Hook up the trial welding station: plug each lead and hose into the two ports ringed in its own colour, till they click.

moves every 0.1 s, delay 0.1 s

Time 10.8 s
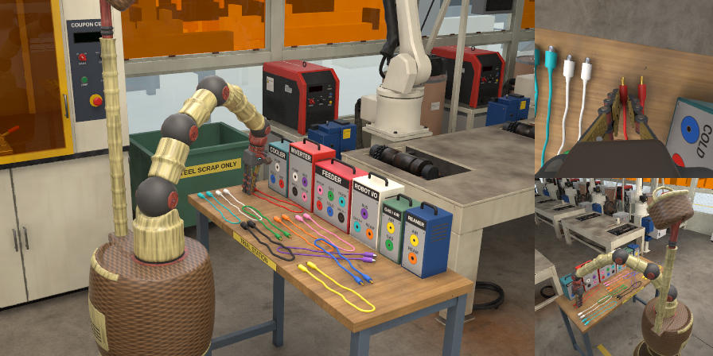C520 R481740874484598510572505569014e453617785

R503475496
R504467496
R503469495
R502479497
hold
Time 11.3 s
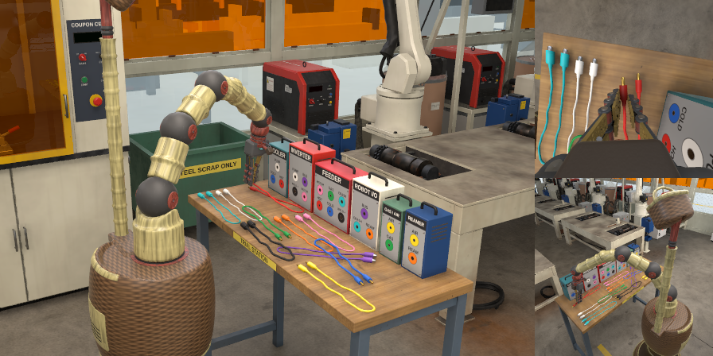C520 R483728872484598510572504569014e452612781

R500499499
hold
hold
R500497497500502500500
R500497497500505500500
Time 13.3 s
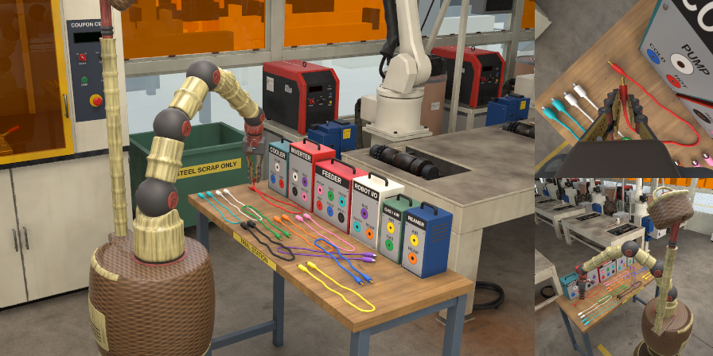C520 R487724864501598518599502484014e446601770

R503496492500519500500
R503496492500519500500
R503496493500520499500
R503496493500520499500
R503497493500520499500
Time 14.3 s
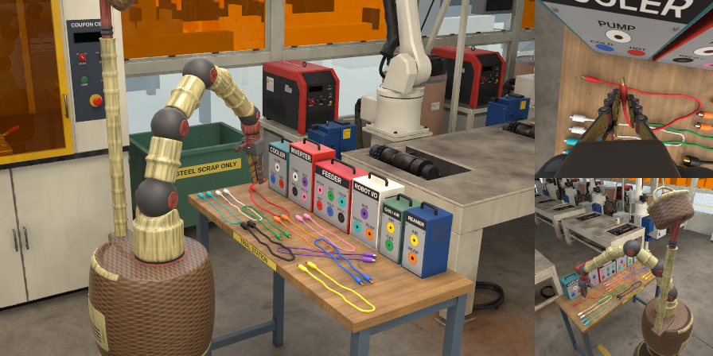C520 R491723859513598512565500424014e444599768

R512506501500512500500
R514507504500508500500
R514506506500505500500
R512504505
R509501503
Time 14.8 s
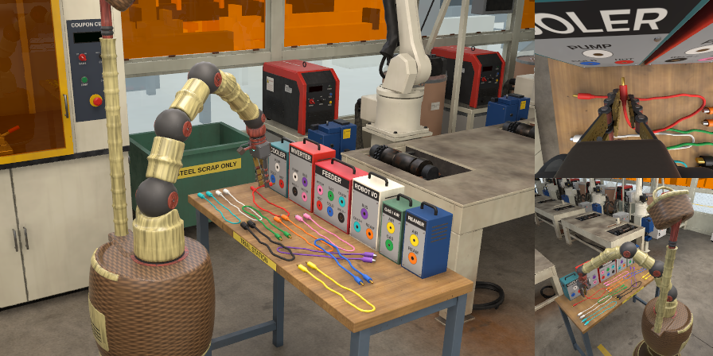C520 R498728861515598509552500414014e447604773

R506499502
R504498501
hold
hold
hold
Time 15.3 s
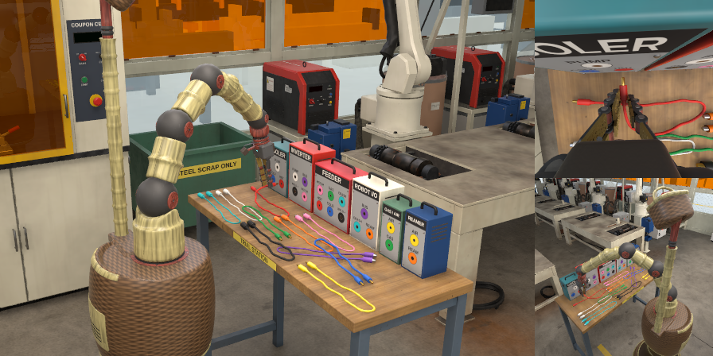C520 R501728862515598509552500415014e449605774

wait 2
R503499500
R507500501
R509499502
R509498503
R507498503501500499500
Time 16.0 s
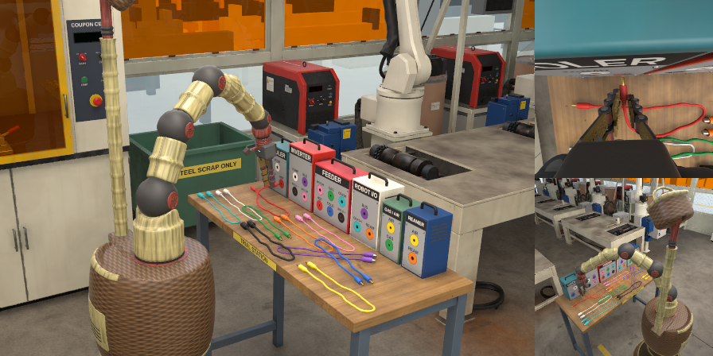C520 R503728863515598509552500415014e450607775

R506499502
R503497501
R502497501
hold
hold
R506497504502500499500
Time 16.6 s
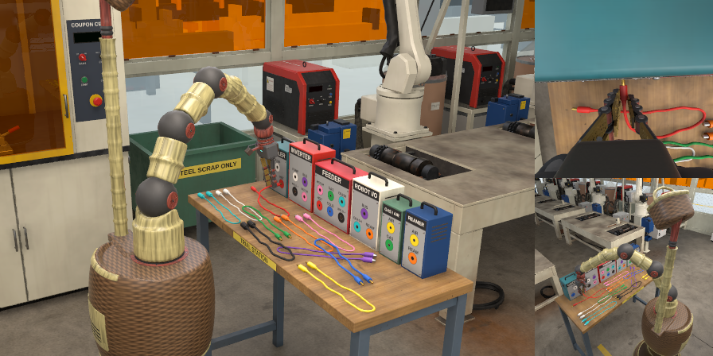C520 R505729864516598509552500414014e452608776

R510496507502500498500
R513495509503500498500
R513494510503500497500
R514493511
R514492511
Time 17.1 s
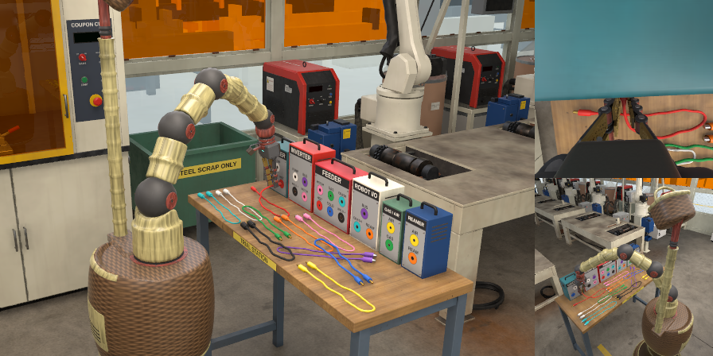C520 R507729865516598509551500414014e453610778

R513492510
hold
hold
R503496502503500498500
R497499496501500500513
R496500495500500500500
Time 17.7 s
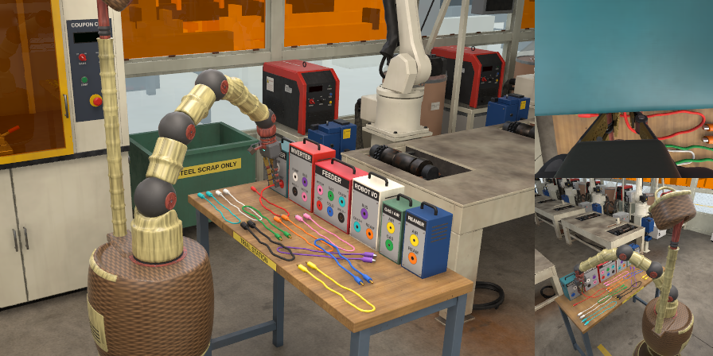C520 R508729866515598509551500414014e454611778

R496500495
hold
hold
hold
R499498498
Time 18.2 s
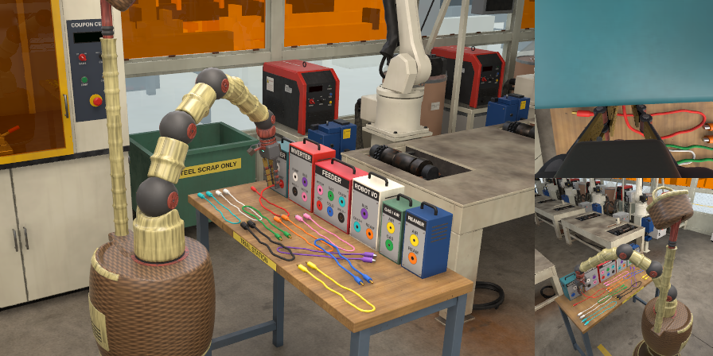C520 R507729865515598509551500414028e453609777

hold
hold
hold
R493479495500497500500
R486463493500494500500
R484461496501489500500
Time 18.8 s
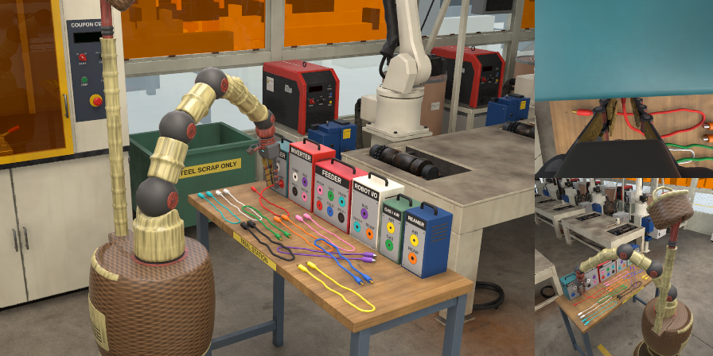C520 R506728865515599508553499415027e452608776

R487477499501484500500
R491490504500481501500
R493494506500481501500
R493495505500481501500
R492494504501480500500
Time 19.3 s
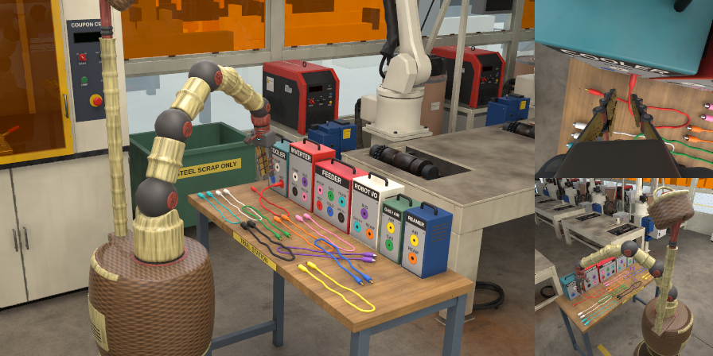C520 R500717866512598513573501432027e448602771

R492494504501480500500
R492495504501481501500
R493497505500481501500
R494498505500481501500
R493497505501481501500
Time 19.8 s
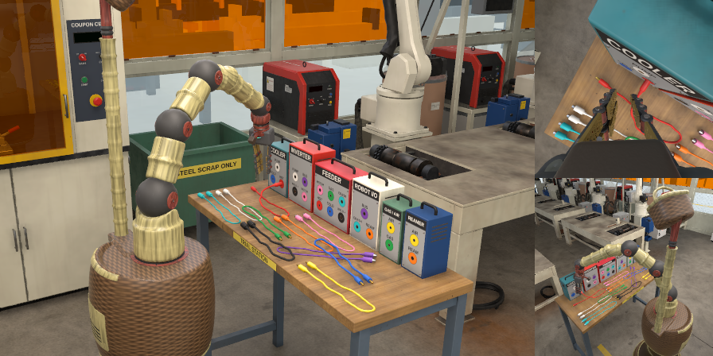C520 R496715868505598517592502461027e448602771

R493496505501481501500
R493497504500480500500
R493498505500480500500
R493498505500481501500
R493497505501481501500
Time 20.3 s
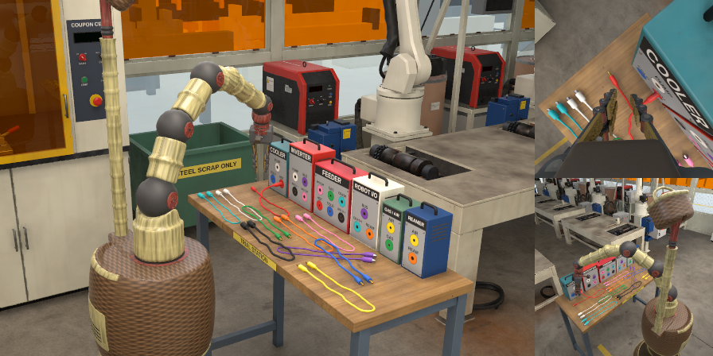C520 R493715872498598518600503495027e449603773

R493498504501481501500
R493498504500481501500
R494497504500483500500
R494497503500486500500
R496497502500490500500
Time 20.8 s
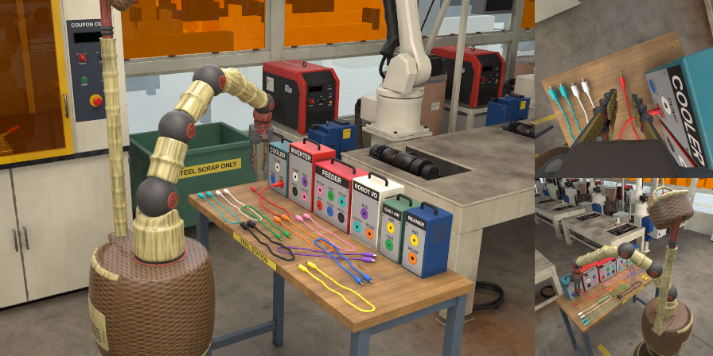C520 R489714875491598516596504528027e451606776

R497497500500494500500
R499498499500497500500
hold
hold
R499521501501498500500
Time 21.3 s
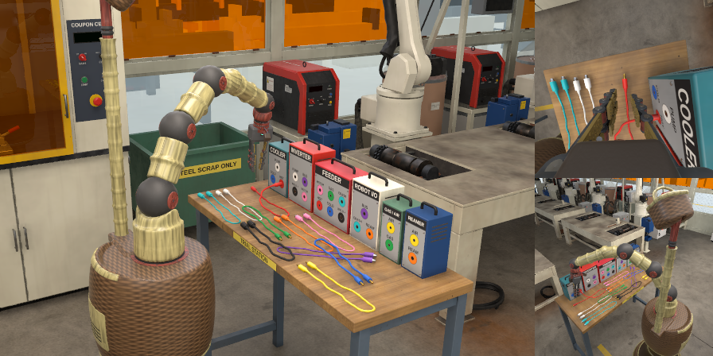C520 R488714876489598515592504538027e451607777

R498543504500496500500
R497555504500496500500
R498546505500497500500
R497534502
R496523501
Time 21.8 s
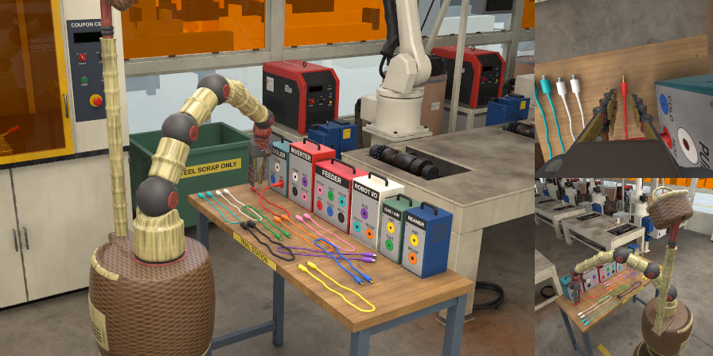C520 R488733878488598514590505543027e454616784

R497511500
hold
R500499499501500500473
hold
hold
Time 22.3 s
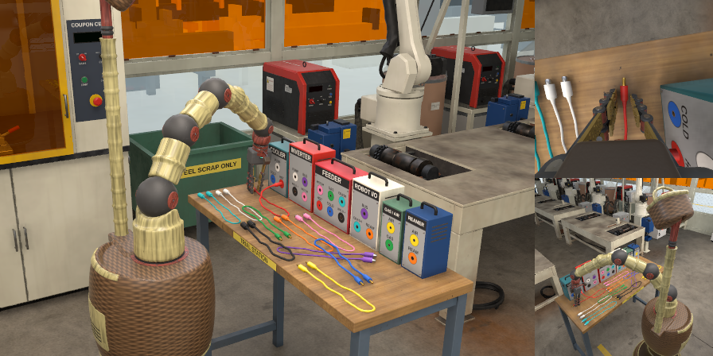C520 R487739879488598514590505543027e454619786

hold
hold
R500499499
hold
hold
